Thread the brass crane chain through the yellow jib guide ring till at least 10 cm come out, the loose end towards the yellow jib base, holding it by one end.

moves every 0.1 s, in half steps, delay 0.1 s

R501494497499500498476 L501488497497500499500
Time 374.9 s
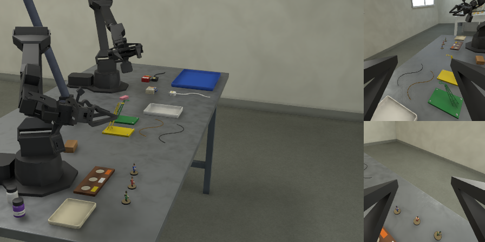C521 R454600511589526537543476413066 L449599671534512407407514467066

R502500510498496501500
R505508526497490503500
R508520553500478509500
R510532577501468513500
R510536587505460515500
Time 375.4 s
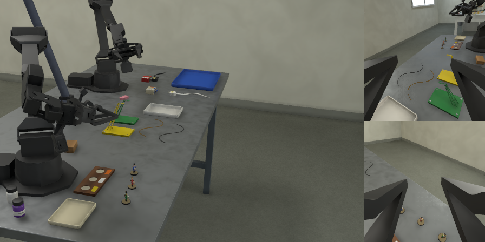C521 R455602515586528543550477416042 L449599671534512407407514467066

R510538587505456517500
R508538584506454519500
R508536577507456521500
R508534573504456520500
R508530568502456519500
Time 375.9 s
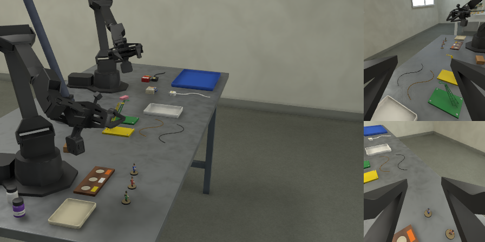C521 R456610533564536568575490435042 L449599671534512407407514467066

R509528566499454518500
R510528563497454519500
R511528565495454518500
R512528567493454514500
R512530571490454513500
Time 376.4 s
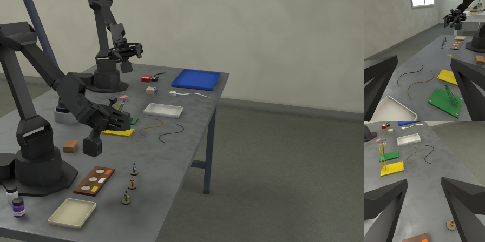C521 R457617547533543584593502463042 L449599671534512407407514467066

R513532575488454512500
R513534579485454511500
R514536581484454507500
R514538586482454504500
R518542590480456500500
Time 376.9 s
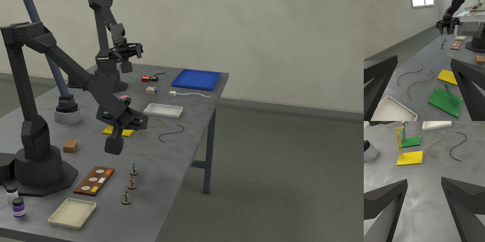C521 R458625563500552585599510494042 L449599671534512407407514467066

R519548599479456496500
R522552604480454494500
R523554612480456489500
R524556618483458486500
R524558625484460483500
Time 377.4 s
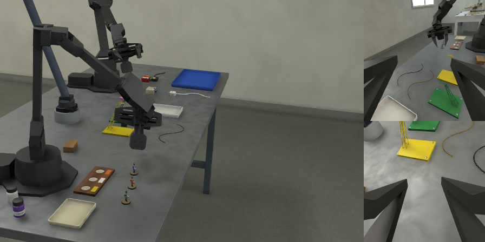C521 R461637584475564573596510524042 L449599671534512407407514467066

R525560627487464480500
R526556620489468481500
R525550607494474481500
R523538588497482484500
R521528567501488487500
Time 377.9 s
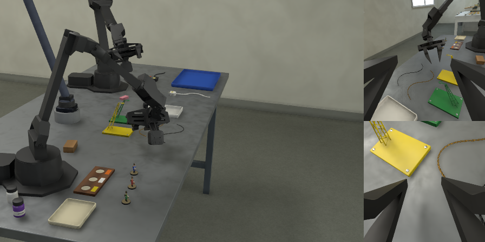C521 R464650606466573560589503546042 L449599671534512407407514467066

R518516547502492490500
R515504528
hold
hold
R508490509503500497482
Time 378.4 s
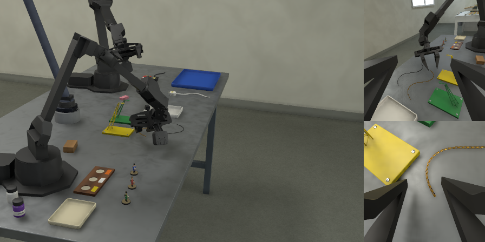C521 R466654613466574558587501550042 L449599671534512407407514467066

R508490509
R510494513
R512498517
R512504517
R508508514
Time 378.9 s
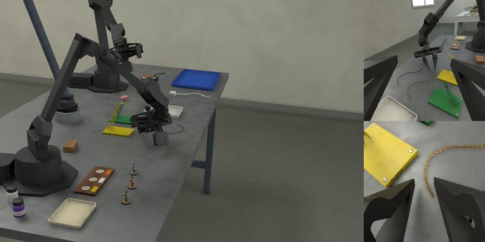C521 R466655614466574558587501550024 L449599671534512407407514467066

R504514509501500497500
R501514506
R500512504500500500483
hold
R497508503
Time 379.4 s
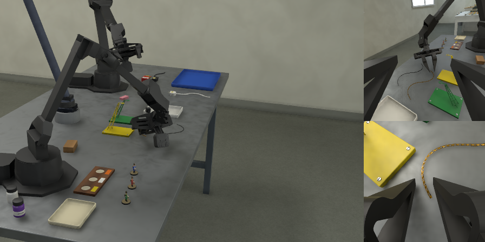C521 R467657614467574559587499550017 L449599671534512407407514467066

R491504500
hold
R487502499496496502497
hold
R487502499496496502506
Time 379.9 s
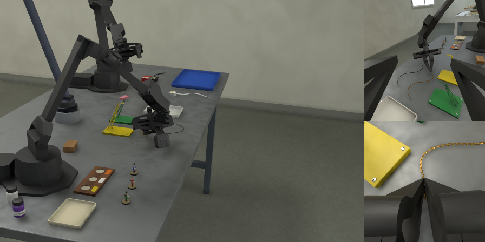C521 R468657615468574559588499548000 L449599671534512407407514467066

hold
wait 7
R492492501
R496482500
R498468501
R503454503
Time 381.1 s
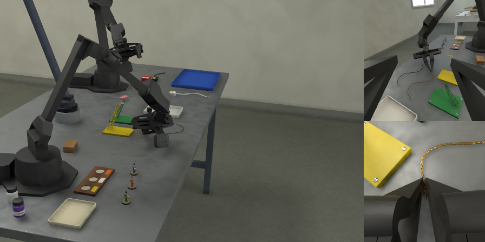C521 R467657614467574558588501548003 L449599671534512407407514467066

R507450506
R511452510506498493497
hold
hold
R510466509506500493506
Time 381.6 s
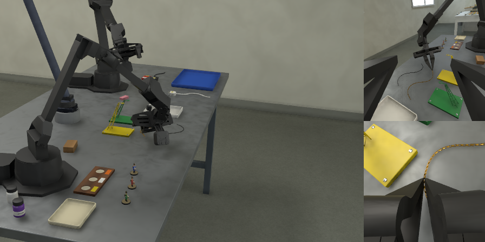C521 R466655613464575556587505550001 L449599671534512407407514467066

hold
hold
R510468509506500493497
hold
R510468509506500493505
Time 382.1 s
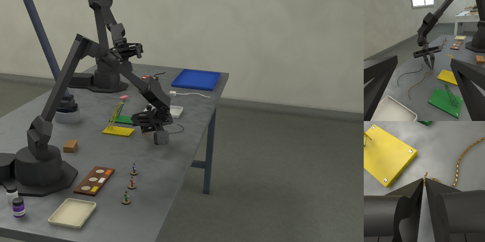C521 R466654613464574556587504550001 L449599671534512407407514467066

hold
hold
hold
hold
hold
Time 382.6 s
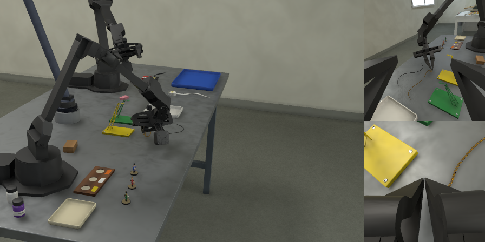C521 R466654613464574556587504550001 L449599671534512407407514467066

hold
hold
R510470509
hold
hold
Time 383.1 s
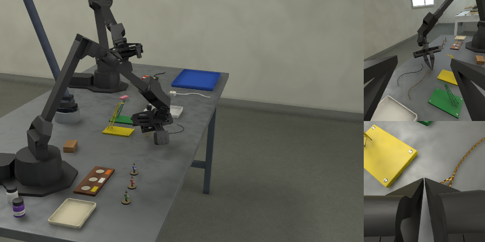C521 R466654614464574556587504550001 L449599671534512407407514467066

hold
hold
R507470512504508494513
R505470515504516494500
R504470520504528494500
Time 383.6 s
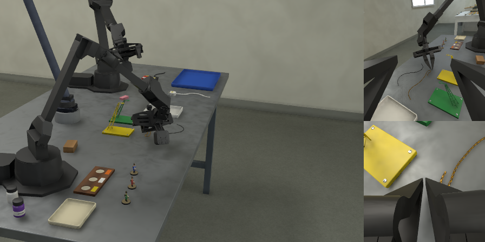C521 R467654614465575557587504548007 L449599671534512407407514467066

R505472522505534496500
R510474524505538496500
R512476523504540494500
R512478523504540494500
R512480523504538494500
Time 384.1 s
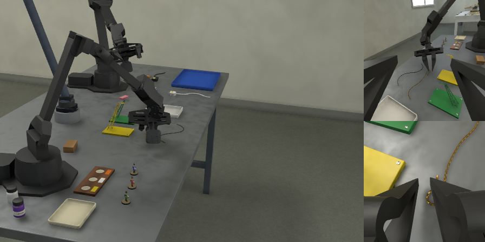C521 R467654617478575562596504529014 L449599671534512407407514467066

R511480519504532494500
R509480516502526495500
R507478512
R506476508505510496500
R505476507
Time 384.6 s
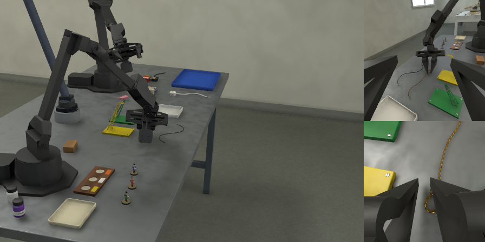C521 R469655619492576564600503508014 L449599671534512407407514467066

hold
R507474506
R511478506505500496500
R518482505505498496500
R519484505
R521486504
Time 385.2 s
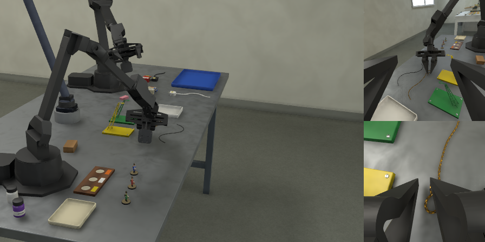C521 R469655619493575565600503507014 L449599671534512407407514467066

R513498501501502497500
R506504499
R504504500
hold
hold
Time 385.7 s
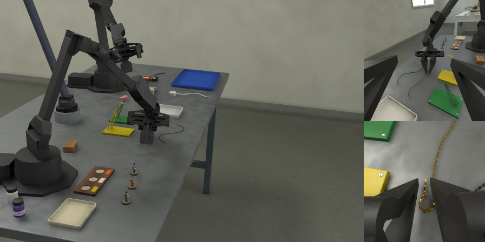C521 R471655619494575565600502507014 L449599671534512407407514467066

hold
R503498501500500500496
hold
R502500499
R503500501
hold
R503500501
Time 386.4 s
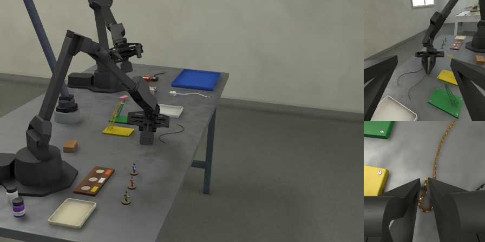C521 R470656619494576565600502507010 L449599671534512407407514467066

hold
hold
hold
hold
R503500501500502500496
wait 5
R498498501500500500507
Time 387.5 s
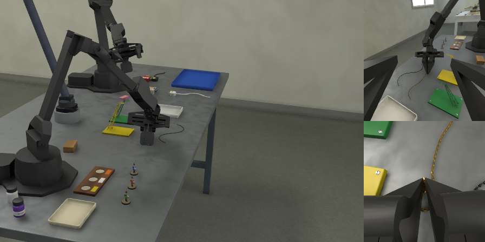C521 R471657619494576565600502506002 L449599671534512407407514467066

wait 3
R502500499
R501502497
R502502495
hold
R502502495500500500503
R502500495500502500503
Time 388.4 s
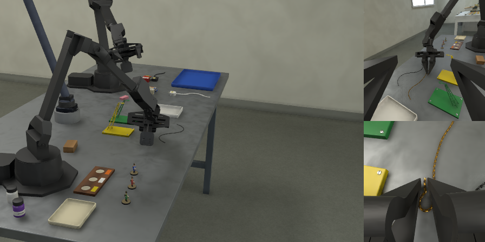C521 R471657619494575565600502507008 L449599671534512407407514467066

R504500494500502500496
hold
hold
R499500498500500500497
R499502498
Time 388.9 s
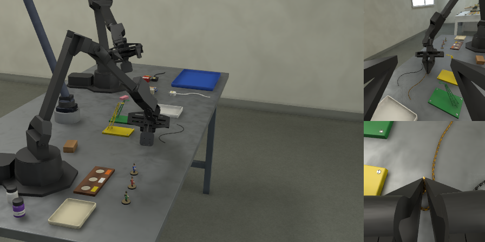C521 R471657618494575566600503506002 L449599671534512407407514467066

R499504498499500498506
hold
hold
hold
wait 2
R502504499499500498507
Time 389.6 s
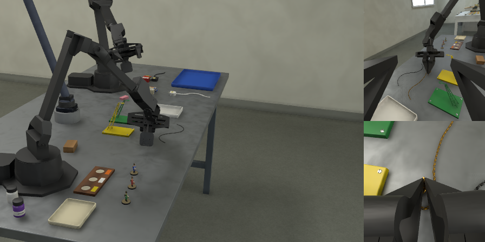C521 R471657618494575566600503507002 L449599671534512407407514467066

R502502499
R503502503
R503500507
hold
hold
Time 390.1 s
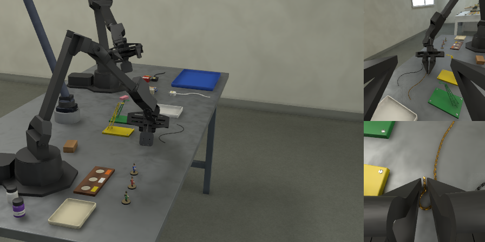C521 R470657618493575566600503507007 L449599671534512407407514467066

R501488508502500495506
R501478508503498492500
R503468507498492490500
R502460505492484491500
R504458505483478490500
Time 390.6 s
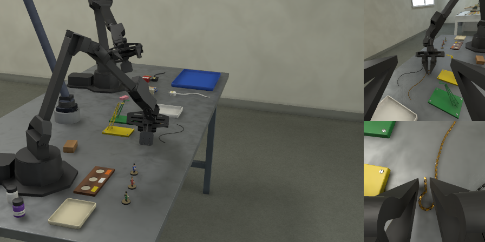C521 R470656618493576564600502508013 L449599671535512407407514467066

R507458506475474489500
R510462507469474485500
R510470507465474485500
R508480508462480484500
R507490506462488484500
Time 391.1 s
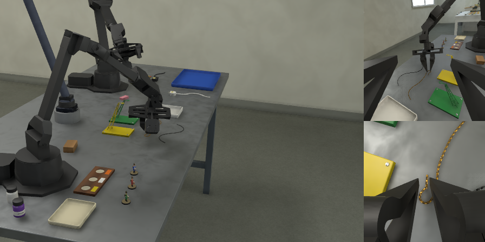C521 R470653618488587548598502521013 L449599671535512407407514467066

R507496506468494486500
R508496508475494487500
R510494507485496491500
hold
hold
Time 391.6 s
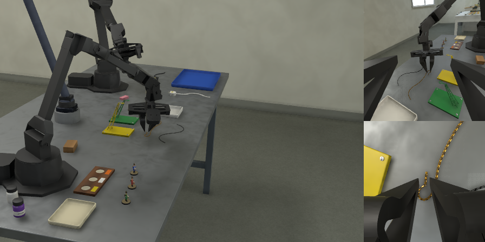C521 R470655618492596525597501526013 L449599671534512407407514467066

hold
R506488513503500497500
R505490515
R502496514
R499502513
R500506509501500497500
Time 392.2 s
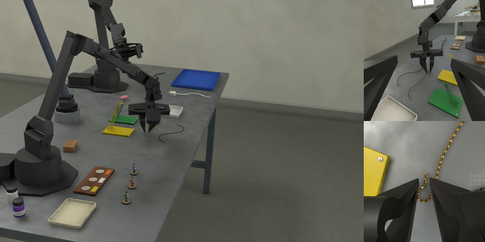C521 R469655618492597524597501526013 L449599671534512407407514467066

R498508505
hold
R499502503502500499500
hold
hold
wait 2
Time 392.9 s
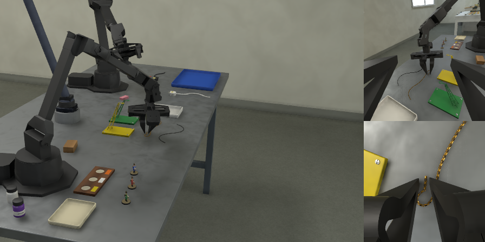C521 R469657619493597525597500526013 L449599671535512407407514467066

R499498503502500499493
R499496503
R496494502
hold
R495496502
hold
hold
R495498502
hold
hold
R495500502
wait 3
R509480500501498497500
R521458502503498492500
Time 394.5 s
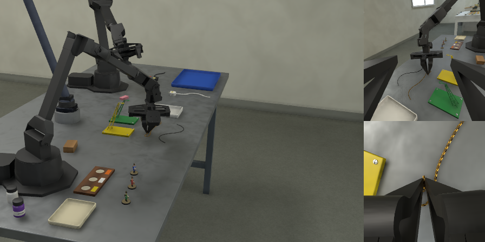C521 R470657619493597525597500526002 L449599671535512407407514467066

R535422511513496485500
R546382526527494477500
R548346544538492468500
R542330560543492464500
R528326573541492460500
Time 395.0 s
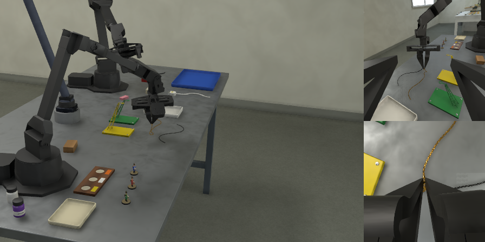C521 R475645621501594534595489529002 L449599671535512407407514467066

R514326577539490459500
R502328580536490458500
R496332576535490456500
R492350562536492458500
R489370549535496461500
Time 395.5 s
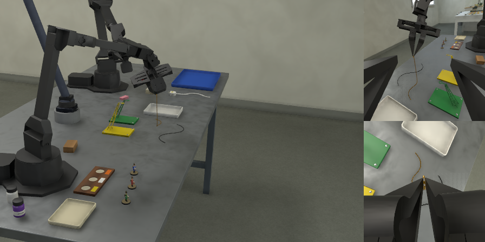C521 R476619635519583553587461530002 L449599671535512407407514467066

R487390530535498461500
R482410514530500465500
R483424505521500469500
R486430502511500475500
R491434500504502479500
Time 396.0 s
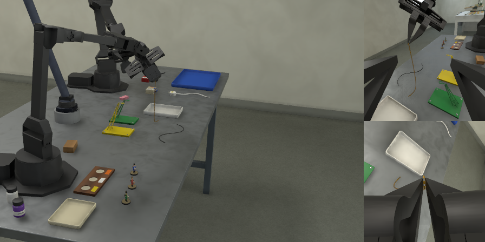C521 R474605640535567566576438522002 L449599671535512407407514467066

R495436498500502480500
R497432499498502481500
R498424501500500480500
R495416498500500480500
R489406494501500482500
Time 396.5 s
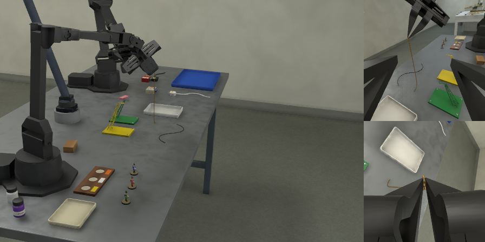C521 R473602640541567562571434524002 L449599671535512407407514467066

R481388487501500482500
R474370481502498484500
R466358473502498486500
R460352468503498488500
R452352460503496488500
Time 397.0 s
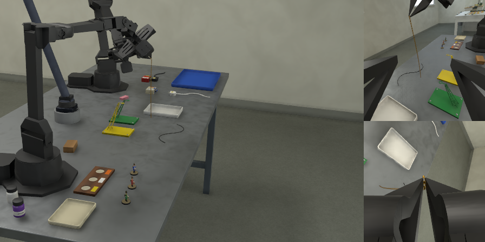C521 R470588638546566559566430528002 L449599671535512407407514467066

R443356455504496489500
R439370450504494489500
R438390449504494489500
R437418447503492488500
R438442449501492488500
